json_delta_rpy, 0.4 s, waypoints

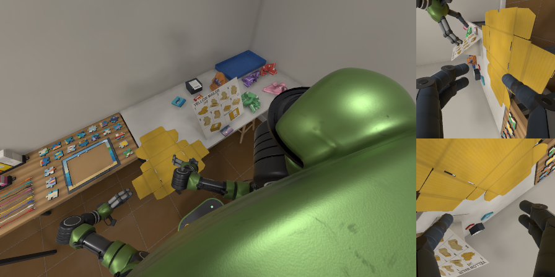R 417 -112 147, 78 -9 -62, 44 78 45, 100, tips 0 -59 145, 12 58 147, -12 58 146. L 424 225 138, 17 -94 -28, 13 31 -94, 49, tips 0 34 146, 12 -33 146, -12 -33 146. Base. Camera 75 -38 926, 41 -30 -86, -59 -80 0

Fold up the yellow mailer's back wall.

{"right": {"position": {"x": 6.6, "y": -0.7, "z": -3.1}, "rotation": {"roll": 0.6, "pitch": 0.5, "yaw": -0.5}, "thumb": {"thumb_x": 0.0, "thumb_y": 0.1, "thumb_z": 0.1}, "index": {"index_x": 0.0, "index_y": 0.1, "index_z": -0.1}, "middle": {"middle_x": 0.0, "middle_y": 0.1, "middle_z": -0.1}}, "left": {"position": {"x": 6.5, "y": -0.7, "z": -2.8}, "rotation": {"roll": 0.0, "pitch": 0.2, "yaw": 0.2}, "thumb": {"thumb_x": 0.0, "thumb_y": -0.1, "thumb_z": -0.1}, "index": {"index_x": 0.0, "index_y": -0.1, "index_z": -0.1}, "middle": {"middle_x": 0.0, "middle_y": -0.1, "middle_z": -0.1}}, "base": {"forward": 2.6, "left": 0.2, "turn_left": 0.0}}
